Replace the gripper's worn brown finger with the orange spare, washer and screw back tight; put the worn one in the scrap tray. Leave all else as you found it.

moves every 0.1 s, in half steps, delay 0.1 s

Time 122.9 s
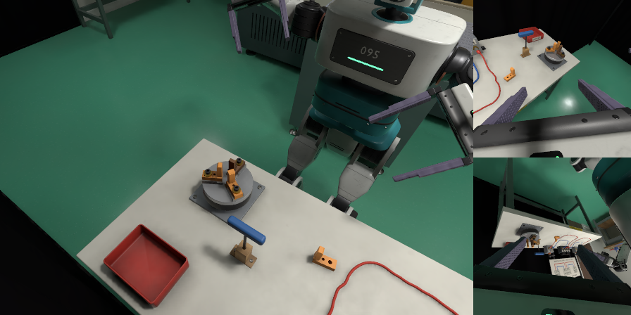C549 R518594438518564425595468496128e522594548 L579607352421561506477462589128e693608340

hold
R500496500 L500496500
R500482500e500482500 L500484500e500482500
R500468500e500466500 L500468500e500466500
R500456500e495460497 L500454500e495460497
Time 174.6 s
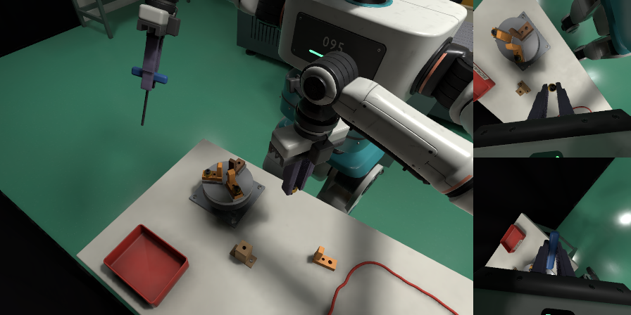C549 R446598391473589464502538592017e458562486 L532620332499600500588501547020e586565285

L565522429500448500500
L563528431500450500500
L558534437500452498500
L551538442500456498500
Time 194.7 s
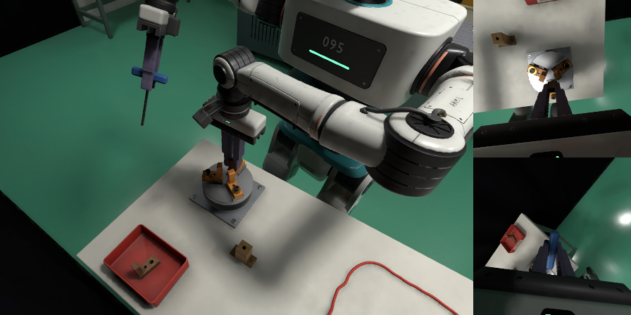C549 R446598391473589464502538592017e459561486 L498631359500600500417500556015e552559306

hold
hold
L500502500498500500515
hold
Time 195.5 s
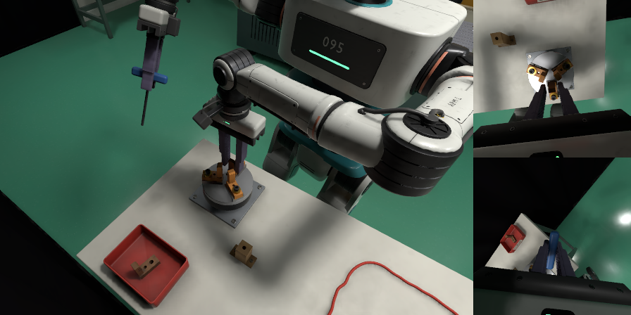C549 R446598391473589464502538592017e459561486 L498632359500600500417500556030e552560306

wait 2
L500494500
L500486500
L502470498502506502500
L503458495505512505500
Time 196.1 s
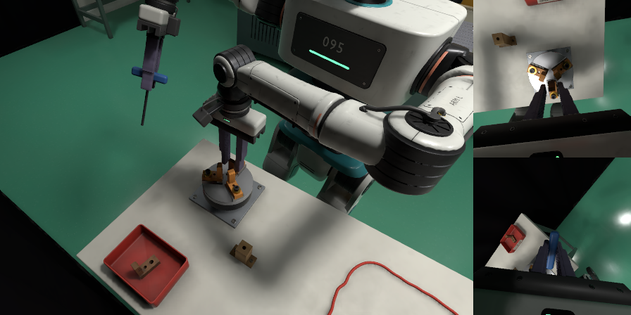C549 R446598391473589464502538592017e459561486 L498629359499600500418500558030e552558306

L509450486508524509500
L518450472509536514530
L529458455510546520500
R504500499 L539468443509554525500
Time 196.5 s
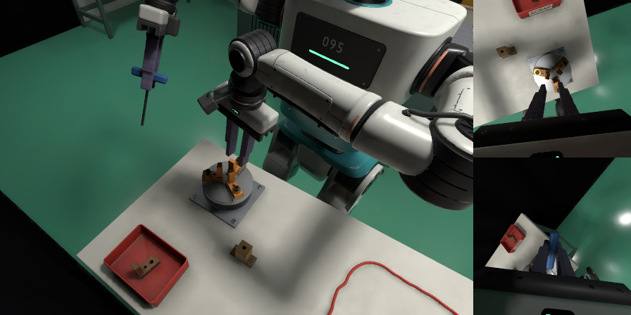C549 R446598391473589464502538592017e459561487 L502618352489599508437487576030e565557296

R511500496504496501500 L547476433507558525500
R522498489508492500500 L550478428506558527500
R541498479512486499500 L550478428504556530500
R561498471518478498500 L550480428501556533500
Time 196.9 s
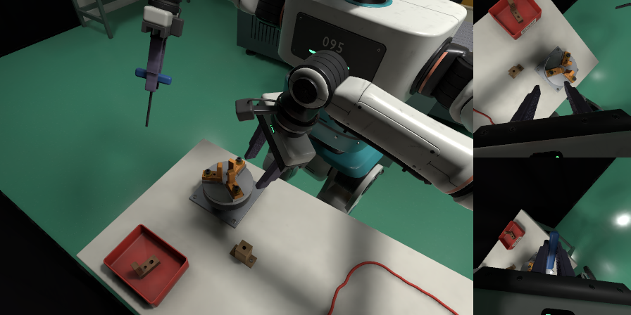C549 R451598388475591467496533594017e456559481 L513613337473594521480473594060e593564283

R580496465524470497500 L550480428497554535500
R589496459526466497500 L550482428495554536500e631526501
R593496456525464495500 L548488428493552536500e623518513
R593496456525462493500 L545496433492550539500
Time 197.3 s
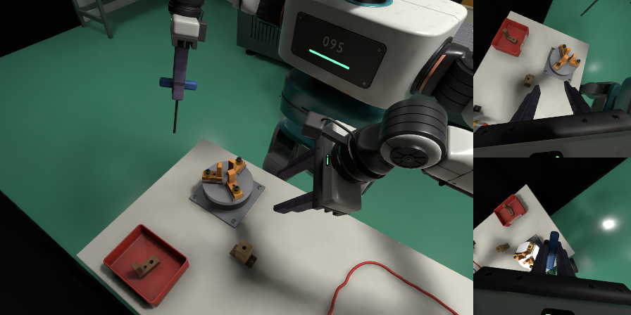C549 R468597381483596478476517595017e451552466 L523609323460586531521476595060e616569282

R593496458523462491500 L544504436490550541500
R593496458520462490500 L542508438489548543500
R587502459518466488500 L538512447488540539500
R580508463516470490500e518486410 L529512455489532533500
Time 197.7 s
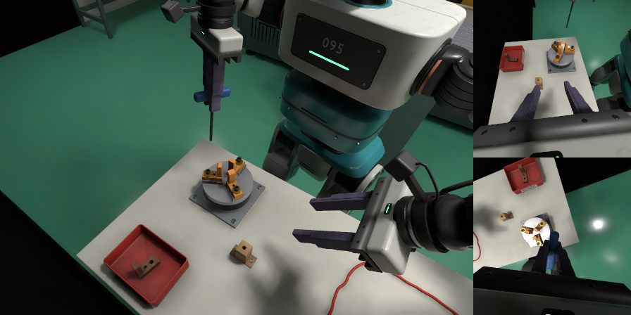C549 R488596371494600493450503586017e451545440 L532610308447574542558495581060e639573288

R563520470510478492500e516494431 L520508469490522522500
R544530478507486494500 L513504483493512514500
R526534488 L505502493495506507500
R513532493500498498500
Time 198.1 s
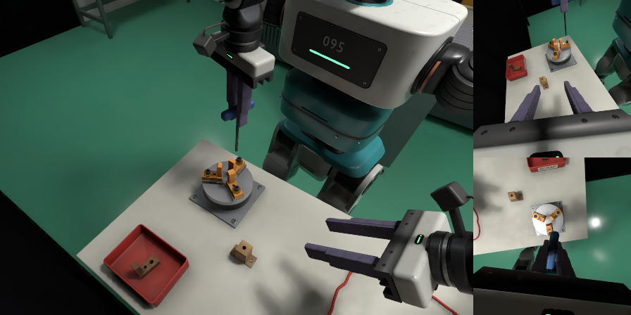C549 R501602365499600501437499578017e455545422 L536612302442568545569511572060e647573292

R505522497
R502510500
R500504500
hold
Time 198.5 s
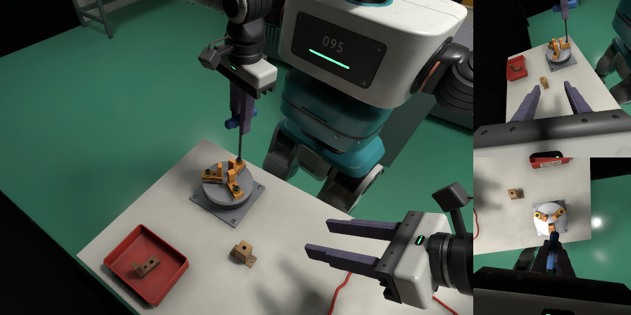C549 R502606364500600500437500578017e455546422 L536612302442568545569511572060e647573292

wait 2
R498502500
R498504498
R500506498
R500508500
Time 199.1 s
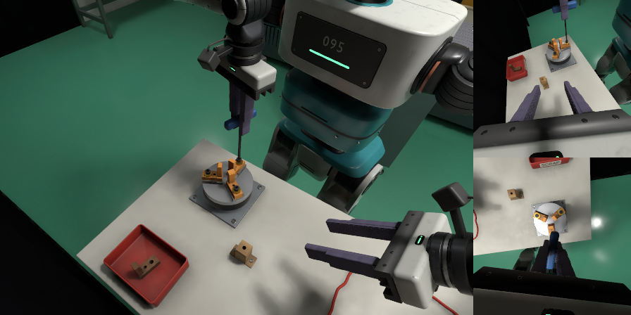C549 R502606364500600500437500578017e454547422 L536612302442568545569511572060e647573292

R500508502
R500508500
hold
hold
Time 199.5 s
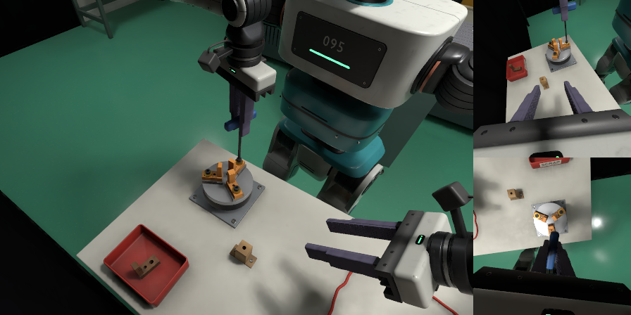C549 R502607364500600500437500578017e454547422 L536611303442568545569511572060e647573292

R498508500500546500500
R498506500498592500500
R500502502498604500500e506474509
R500502502500604500500
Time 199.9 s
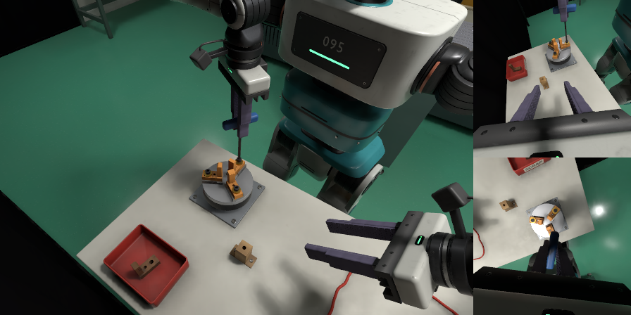C549 R502608364500600500477500597017e455544423 L536612302442568545569511572060e647573292

R500502500500606500500
R500502500500606500500e509474506
R500502500500606500500
R500502500500606500500
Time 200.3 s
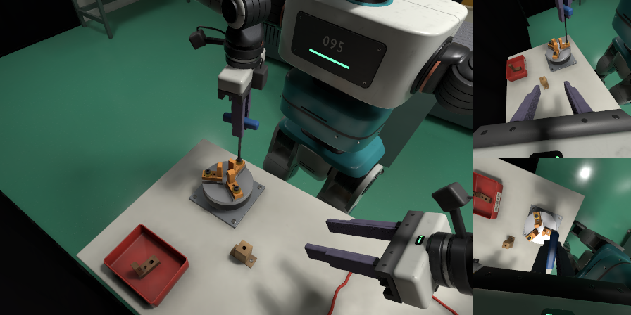C549 R502608364500600500555500583017e457539425 L536612302442568545569511572060e647573292

R500502500500606500500e511472506
R500502500500606500500
R502502500500606500500
R502502500500606500500
